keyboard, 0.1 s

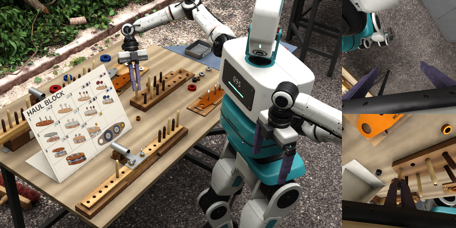R -97 1229 1767, 16 83 -54, 95 0 30, 10. L 343 997 1055, 0 100 0, 40 0 -92, 128. Base. Camera 1319, 3 61 79, 100 -5 0

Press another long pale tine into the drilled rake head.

R> r7 x10
